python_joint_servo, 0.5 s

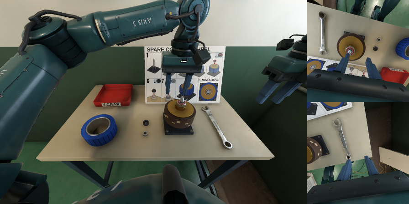R joints 138 59 -118 104 -64 99 33, 408 -305 189, 0 -1 -100, 14 -99 1, 40. L joints 111 9 -86 82 -69 101 -96, 423 -25 185, -1 1 -100, -14 99 1, 49. Torso joints 245. Base. Head 8 40. Camera 113 12 383, 76 11 -64, 14 -99 0
right.servo_j([2.406, 1.030, -2.054, 1.824, -1.124, 1.721, 0.584])
right.gripper.move(0.040)
left.servo_j([1.941, 0.150, -1.493, 1.437, -1.209, 1.756, -1.670])
left.gripper.move(0.049)
torso.move(0.245)
base.move(0.000, 0.000, 0.000)
head.move(0.142, 0.698)

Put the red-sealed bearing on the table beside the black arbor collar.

right.servo_j([2.406, 1.032, -2.054, 1.824, -1.124, 1.721, 0.584])
left.servo_j([1.864, 0.076, -1.542, 1.420, -1.282, 1.669, -1.642])
